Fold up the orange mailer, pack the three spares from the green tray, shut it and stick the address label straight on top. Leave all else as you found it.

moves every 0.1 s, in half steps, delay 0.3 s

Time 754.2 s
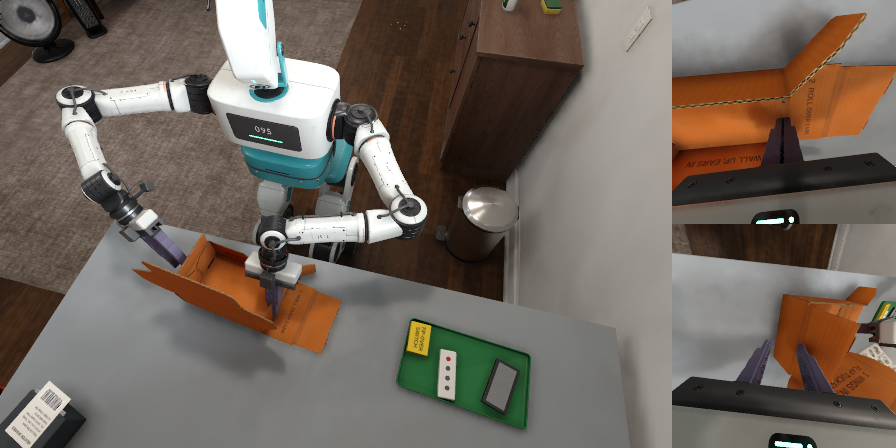C560 R394715344544580460577443472048e327659436 L453731317487591460596501471003e536672353

R513538495501506535496e539460452
R514548499503506536500
R511562502506504540500
R511572504508502541500
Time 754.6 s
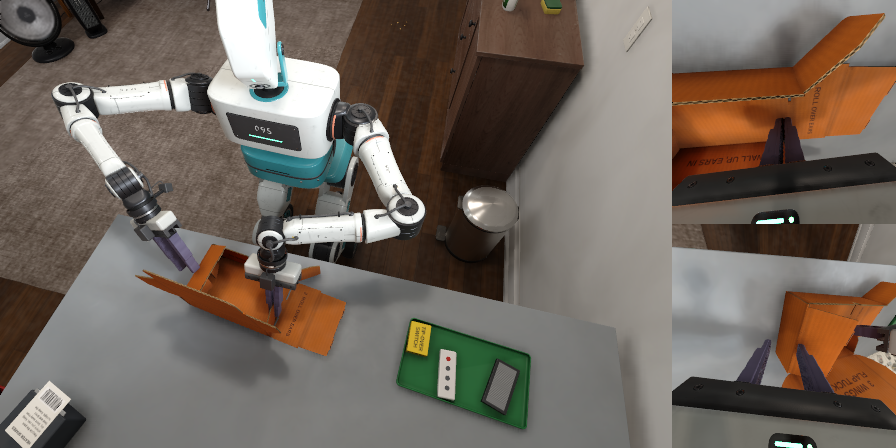C560 R397716342528585455585456470048e332652430 L454731316490591459596499473005e535672352

R499506494502500498500 L499506494502500500500
R499508494504498487500
R496508489
hold
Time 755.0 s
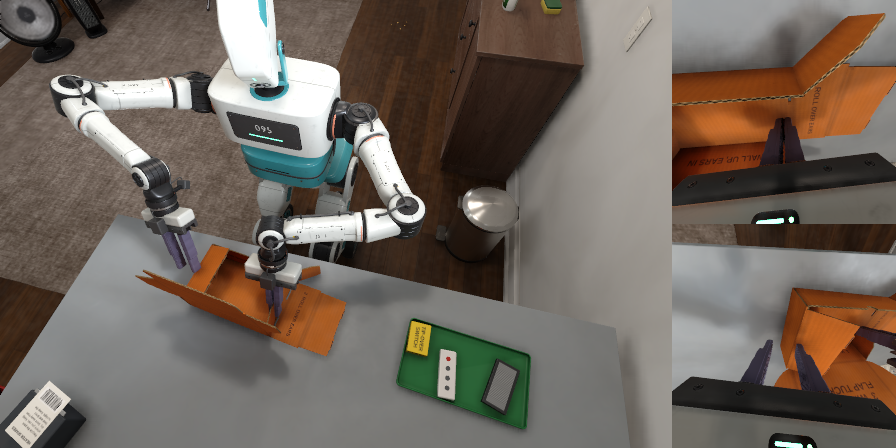C560 R397714342505586449592476468042e339643424 L454731316490590458596499473005e535672352

R498510500 L496506503
hold
hold
L497514505
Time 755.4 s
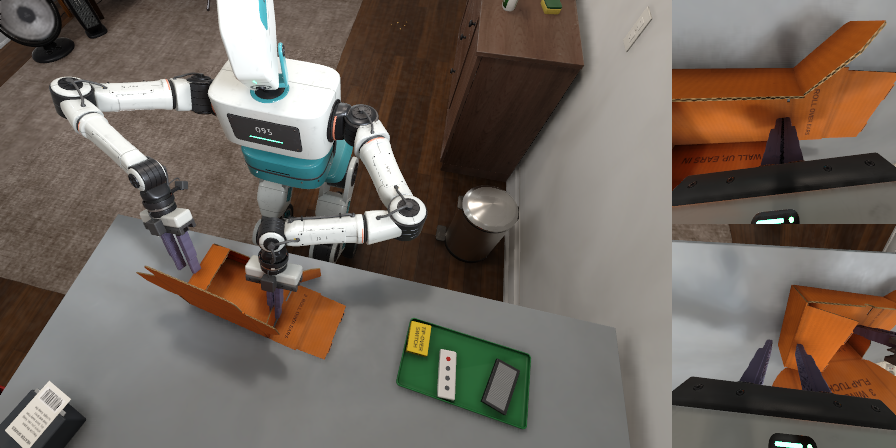C560 R398714341511586450590470469043e337645426 L454731315490590459597500475003e535672352

R500508500502500500506 L497520505
R511500502502504487500
R525490501501508475508 L499520504
R531498494501506471500
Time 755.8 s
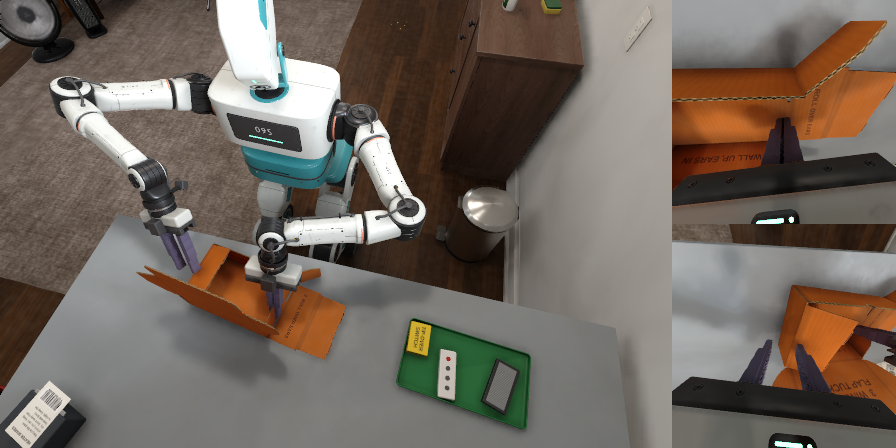C560 R398714341511586450590470469044e337645426 L454731315490590459597499475003e535672352

R528512488499500476497
R520530490502498489500
R511542494505498503494e513502475
R506548497509498517500
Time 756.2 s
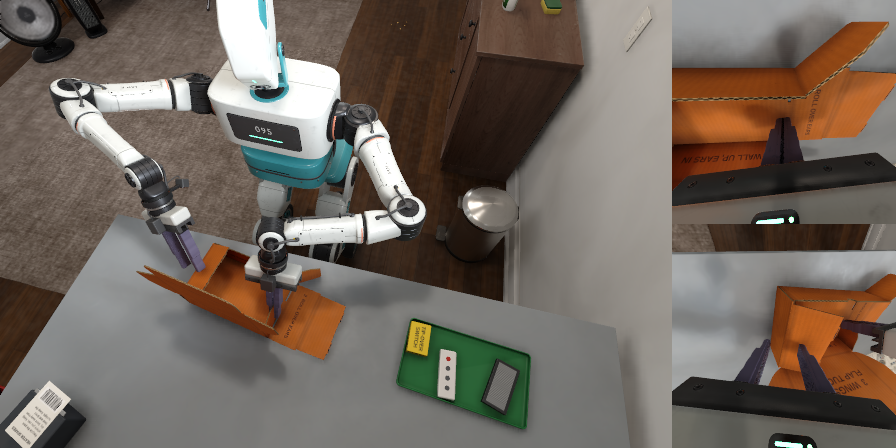C560 R402712341521584450584458465051e335647428 L454731315489590459597500475003e535672352

R500550502514500528500
R499542504510502533500
R497532505505502536496
R497526507501502536500
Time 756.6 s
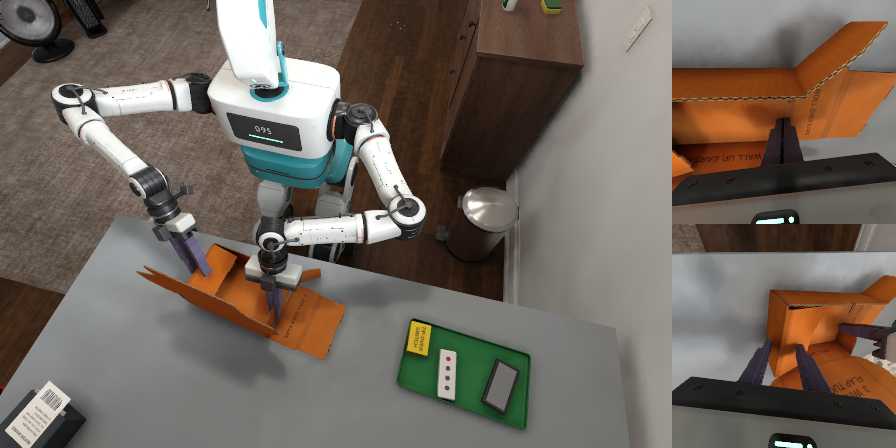C560 R405718340522585452584458465046e337648423 L454731315490590459597500475003e535672352

R497524507501502536500
R497522507501502535500
R497520505500504533460
R494514503500502520460
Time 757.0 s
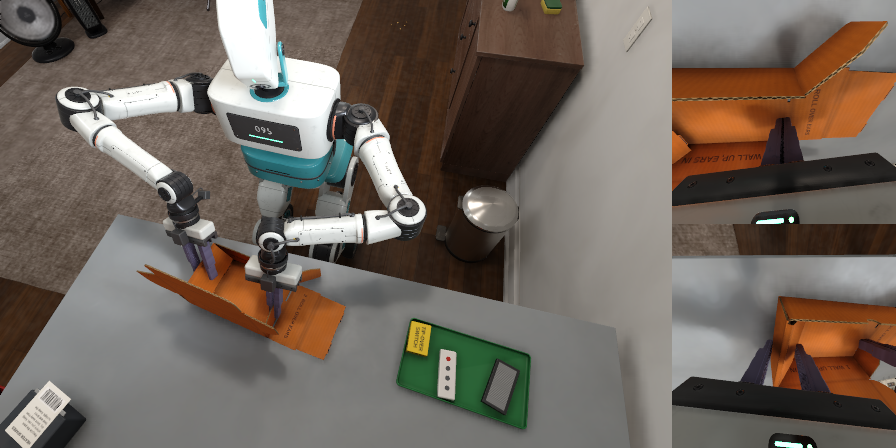C560 R406724341500589455591481463042e347643414 L454731315490590459597500475003e535672352

R496508501499500506490e513492495
R500506498500498500495
R498508500
R494506501500498500486
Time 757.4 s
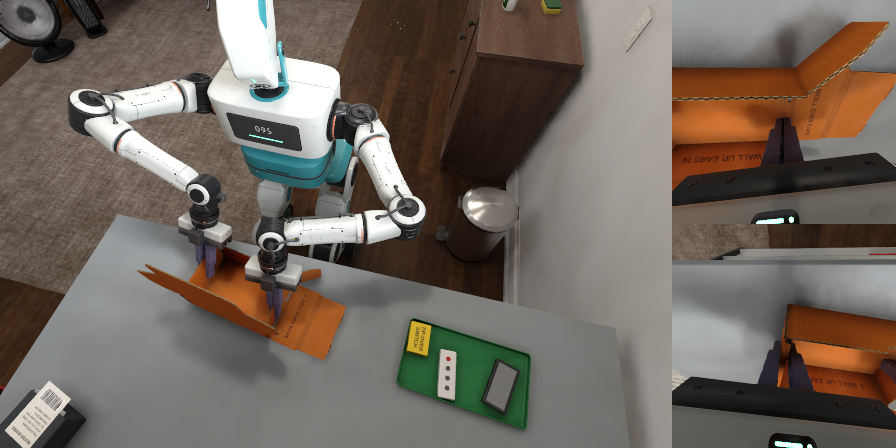C560 R404727343479587455592501460009e358639407 L454731315490590459597500475003e535672352

hold
R498502498
hold
hold
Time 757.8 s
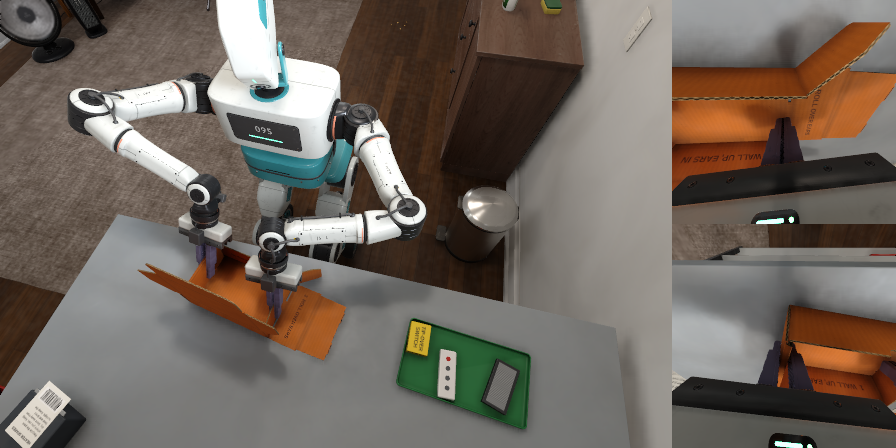C560 R404728343480587454592501461014e358639407 L454731315489590459597500475003e535672352

hold
hold
hold
L500520502502504498528
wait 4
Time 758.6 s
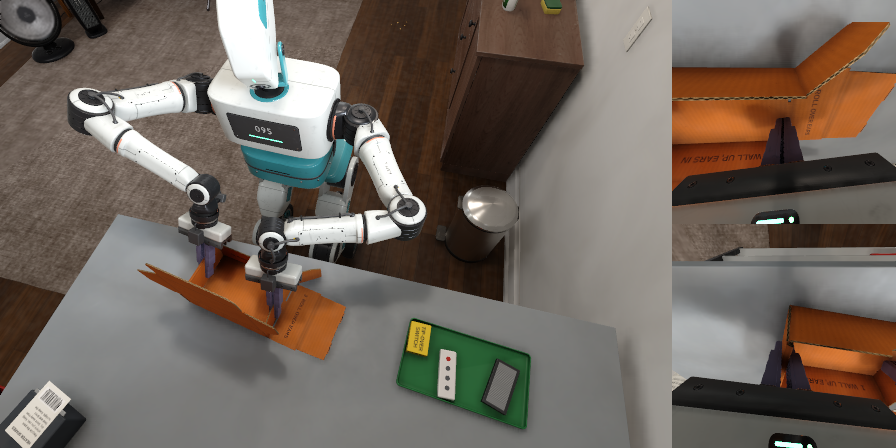C560 R404728343480587455592501460008e358639407 L454731315489590459597500475003e535672352

L491520506502502500500
L491516504502504502500
L486498503505514503500
L482478501509522504500
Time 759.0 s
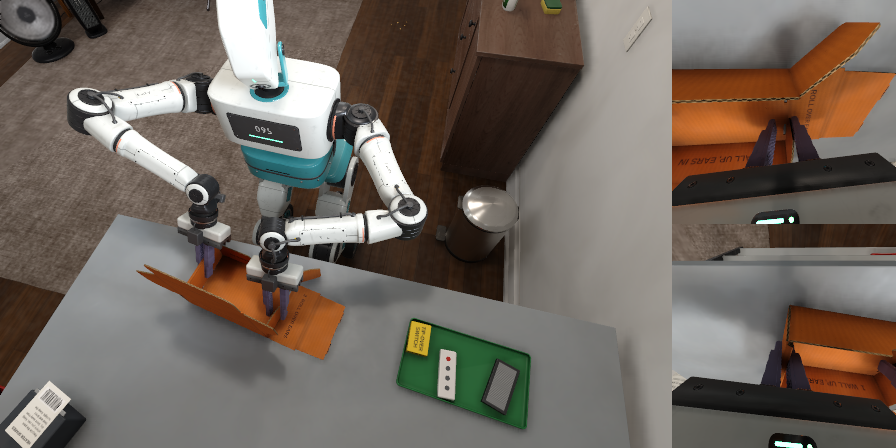C560 R403728343480587455592501460008e357639407 L455731314490590458597498474029e536672352

L476462501512522508500
L471466506516518509500
L458480506518510509500
L445492502522504510500
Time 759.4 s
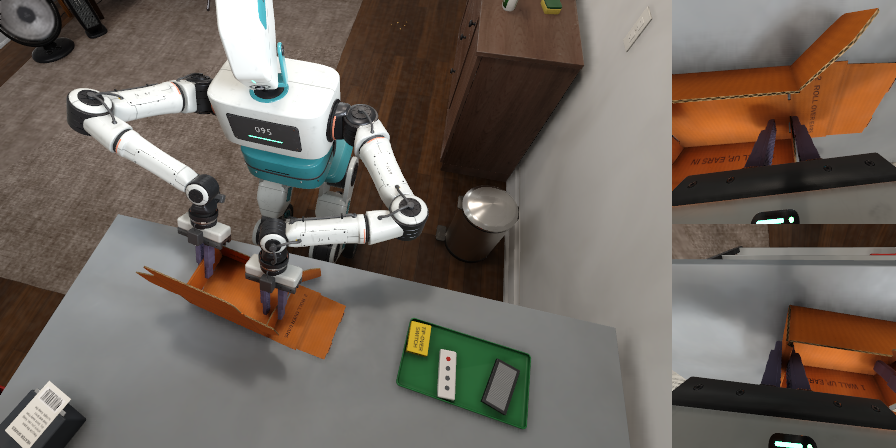C560 R404728343480587454592501461008e357639407 L452729315485591462594501466031e537672353

L444498495522502510500
L450498485520502508500
L471498489511502506500
L486496501
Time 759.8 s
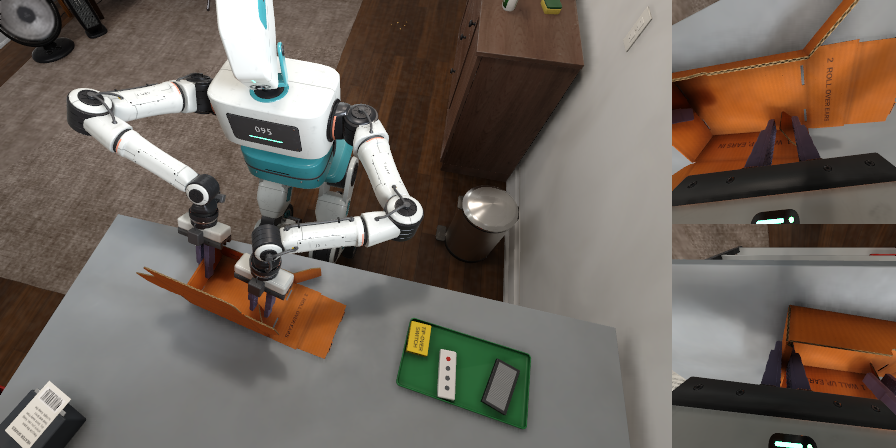C560 R404728343480587454592501461008e357639407 L444724316476594477590513459031e532671351

L476472523503502506500e492486500
L452444546506502511480e484476499
L431436556512504520500e477482498
L419446554516506528470
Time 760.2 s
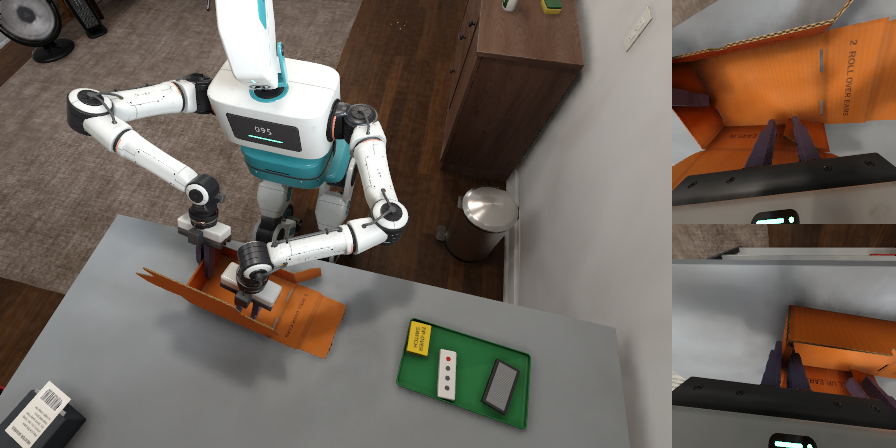C560 R404728343480587454592501461008e357639407 L437724314472595487589521459031e525672350

L408462550518508531500
L402478550520508531500
L399494548518508529500
L407504545515506524500
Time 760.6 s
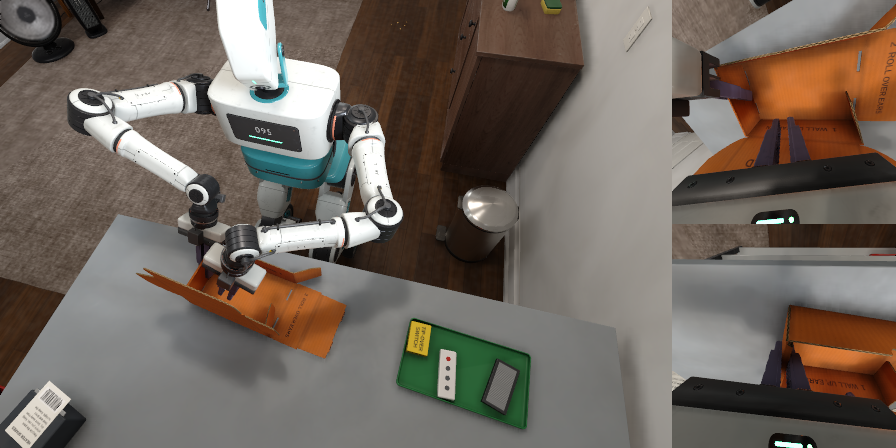C560 R404728343480587454592501461008e357639407 L423711325459591495584536459003e520669350

L442506528509502515500
L481502508
hold
hold
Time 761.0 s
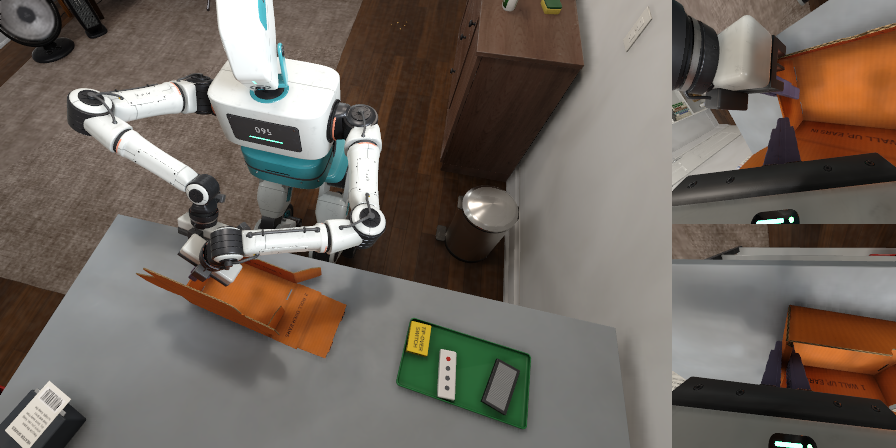C560 R404728343480587454592501461008e357639408 L402709335441580510572557461000e511676349

R500502500502500500508 L504512497
L505522495502498502500
L503528495e510510500
L500528498
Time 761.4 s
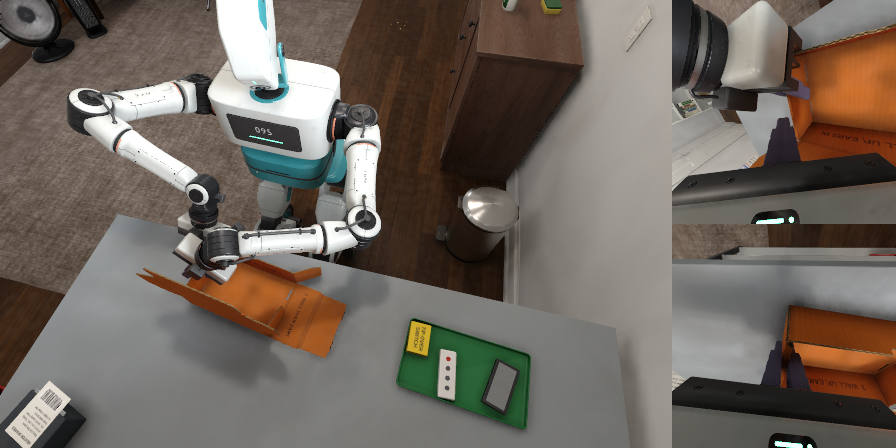C560 R404728343480587454592500461008e357639408 L399709337439579511570560462000e510677349

L502536498
L502546498
L502558498
L502566498
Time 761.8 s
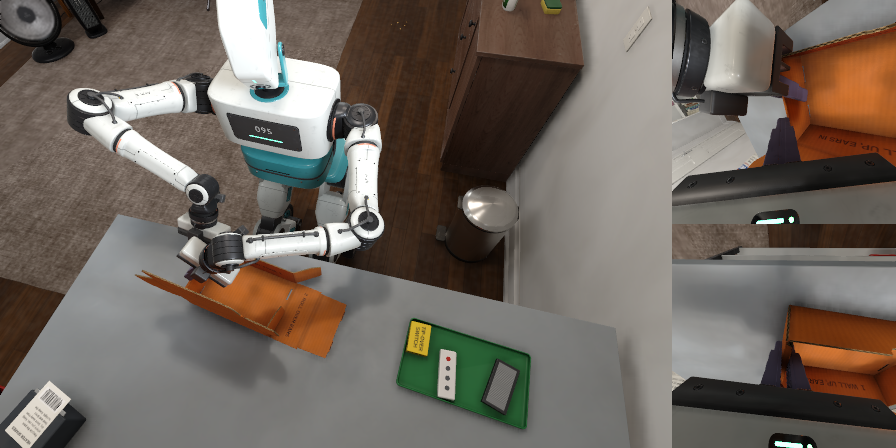C560 R404728343480587454592501461009e357639407 L400712336437577511569562463000e512679349

L502566498
R500502500500500502508
R497504496500500500500 L497502496500500500510
L497502496500500500505
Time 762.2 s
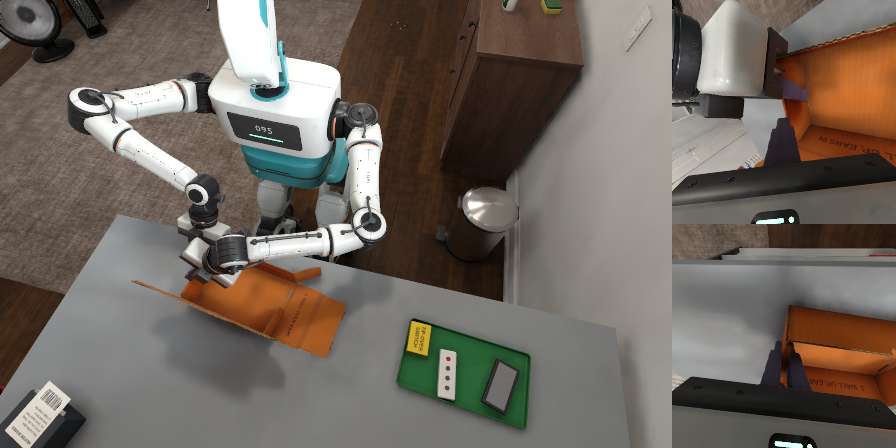C560 R404728343480587455592501461009e357639407 L400713336435575511568564463000e513681349

hold
hold
L502510498499500496500
L507514495496504489500
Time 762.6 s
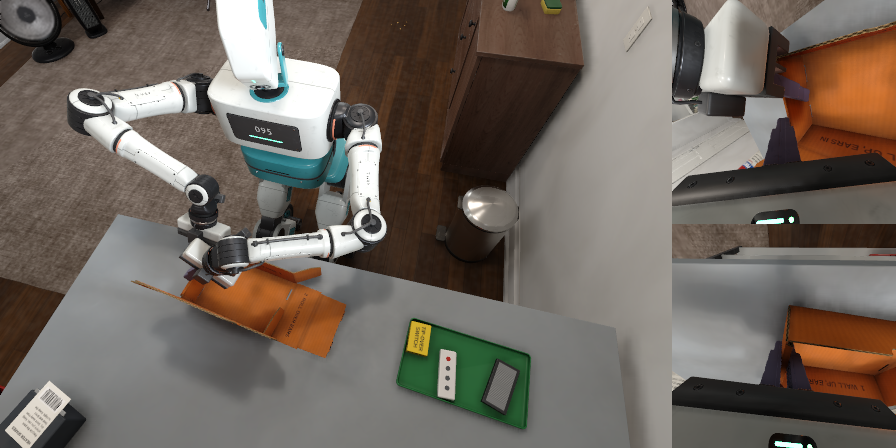C560 R404728342481587454592500461009e357639407 L399712336434574512566565463000e513681349

L506506499490514482500
L506504499487520474500
L504506499484520470500
L504506501484520470500
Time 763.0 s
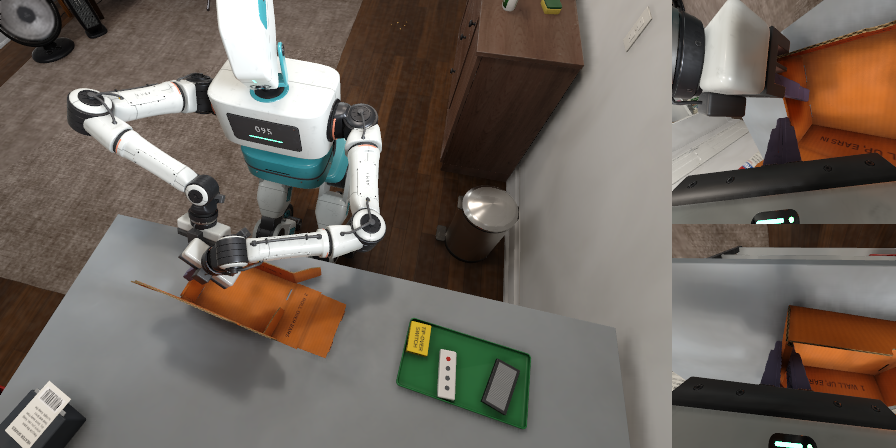C560 R404728342480587454592500461009e357639407 L399712336436576512567563462000e512680349

L502506502484522470500
L502506502484522470500
L502506502484522470500
L502508500490516478500
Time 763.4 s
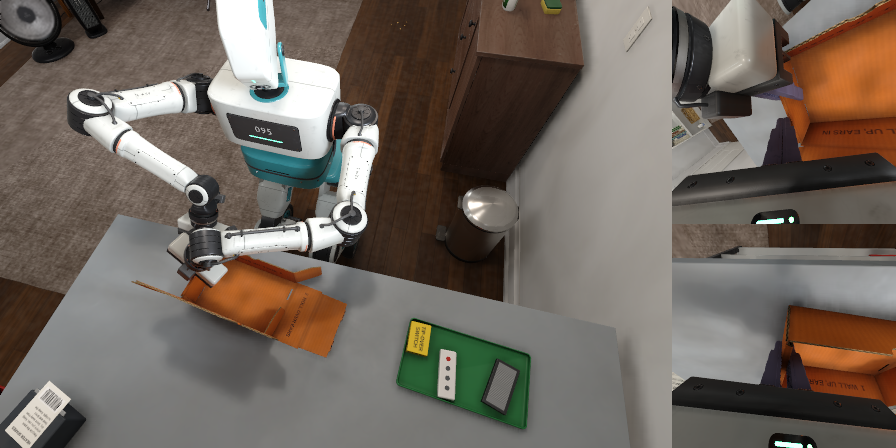C560 R404728342481587454592500462009e357639407 L399712337453587512570546446000e500672350

L502512500494508489500
L502518498497502496500
L502524498
L502530498e504506497
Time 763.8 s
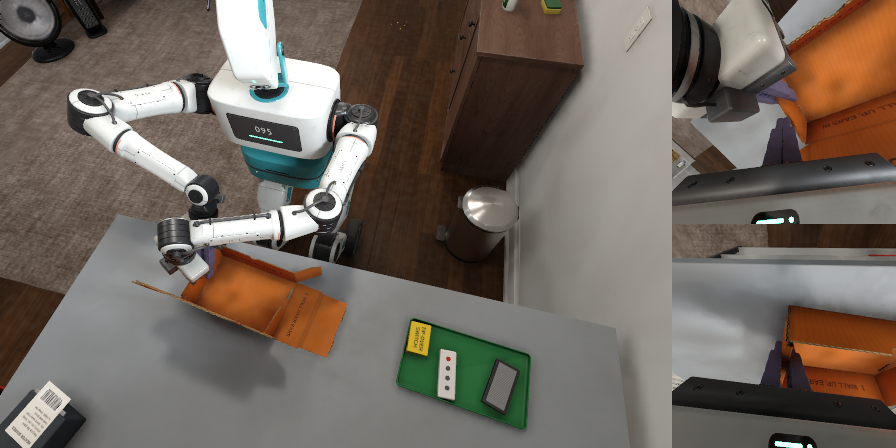C560 R404728342481587454592500462009e357639407 L399713337472596509568526432000e487666354

L502536498
L502540498
L500546498
L500548498
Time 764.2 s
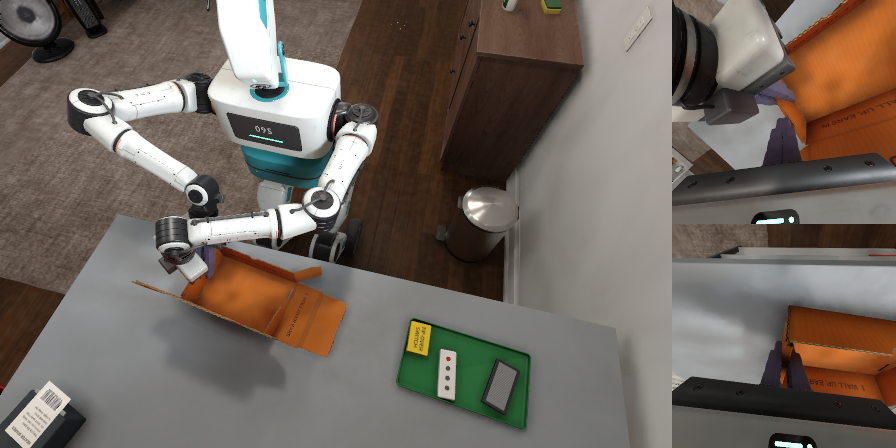C560 R404728342481587454592500462009e357639407 L399713337472596508567525431000e487665354

hold
hold
hold
hold
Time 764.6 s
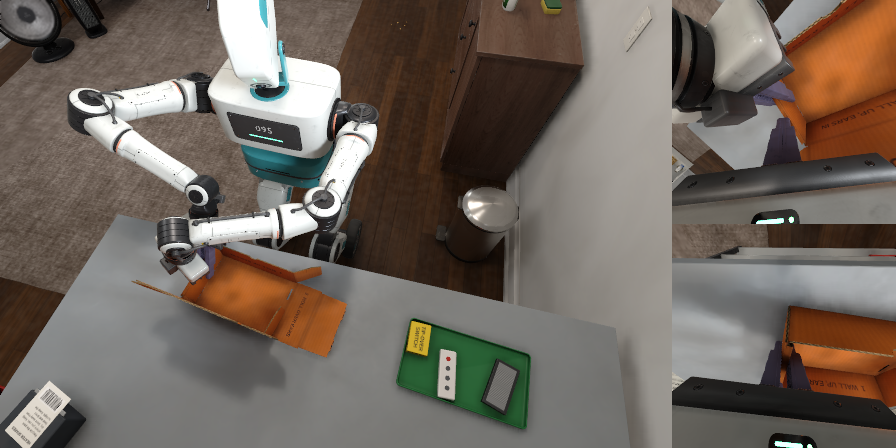C560 R404728342481587454592500462009e357639407 L399714337472596507567525431000e487665354

L500550498
L500554498
L500558498
L500560498
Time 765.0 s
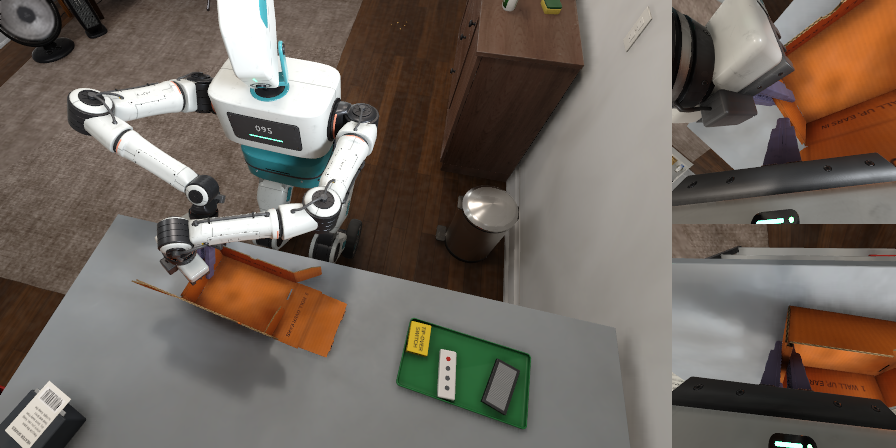C560 R404728342481587454592500462009e357639407 L399714337472596508567525431000e487666354

R497504496500500500500 L497504496500500500500
hold
hold
hold
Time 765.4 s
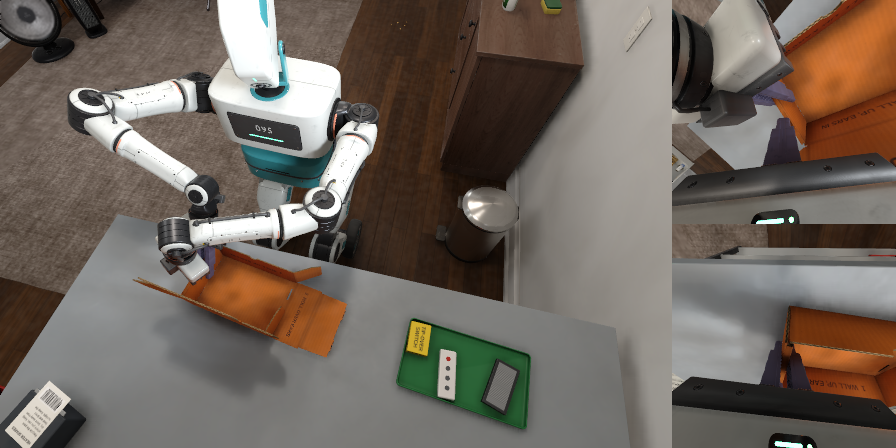C560 R404728342481587454592500462010e357639407 L399714337472596508567525431000e488666354

hold
R498502498500500500490 L501500496
L507490495
L539486482
L575484469
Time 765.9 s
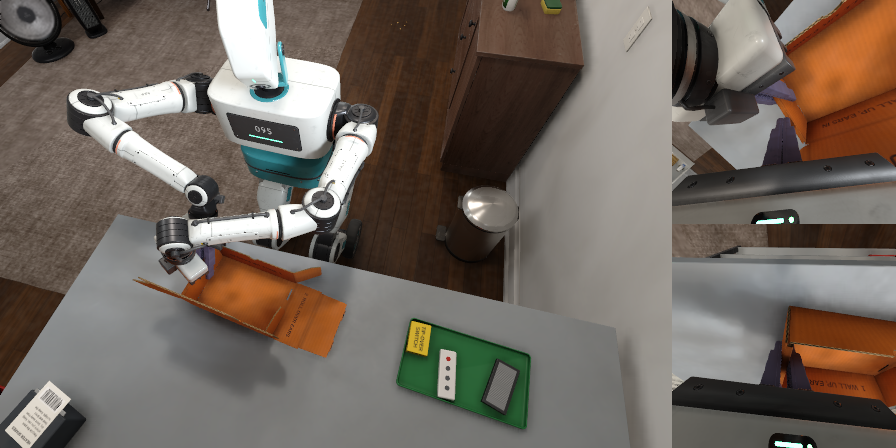C560 R404728342481587454592500462009e357639407 L399713337472596508567526430000e487666354

L595486463e584494480
L595488467
L596490481502494498500
L597494497502486498500
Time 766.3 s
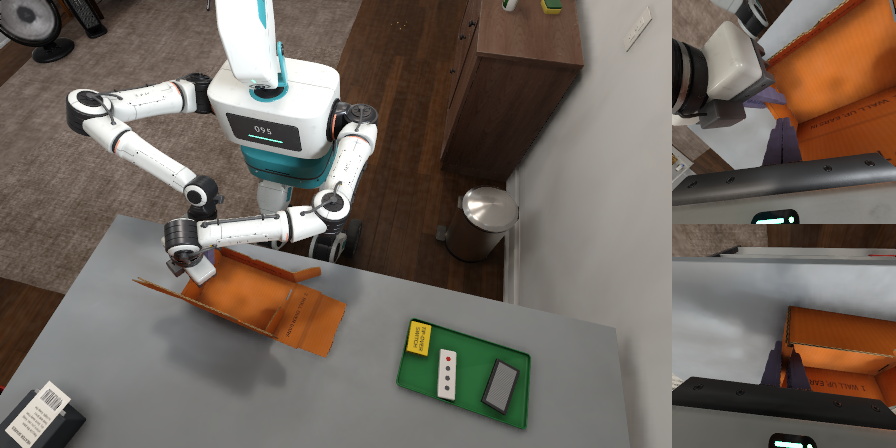C560 R403728342481587454593500462009e357639407 L407711333472596507567525431000e495665352

L595496518499482496500
L594500535499480496500
L592502541499478496500
L592502543501478496500e592496523
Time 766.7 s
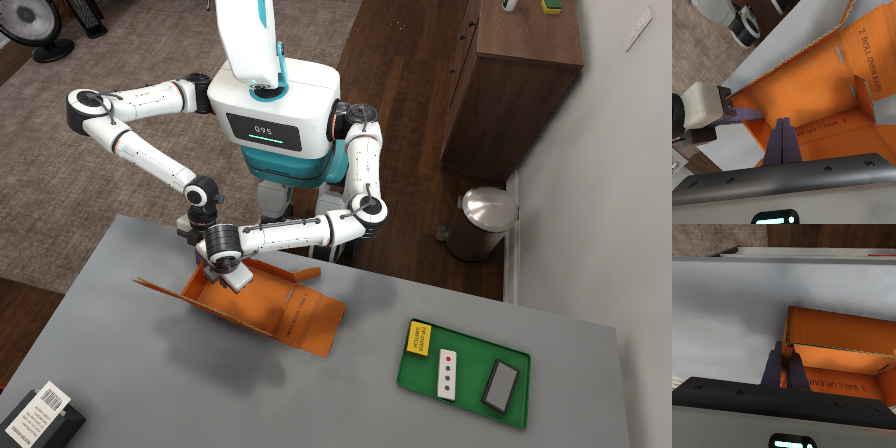C560 R403728342481587454592500462009e357639407 L428708329472596506571525434000e515665350

L590502544502478498500
L590502544502478498500
L590504544501478496500
L588510542501480496500
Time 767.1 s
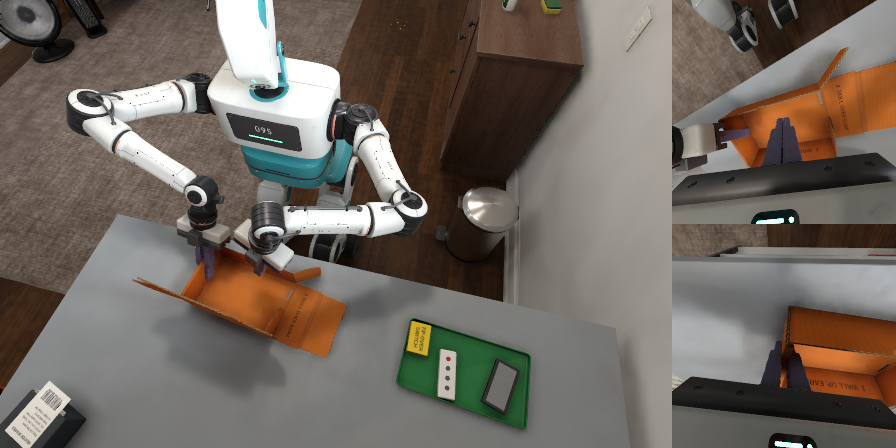C560 R404728342481587454592500462009e357639407 L449708338473596500581523446000e537666353

L574538533502486498500
L555568522502494498500
L533588510502498498500
L518592497
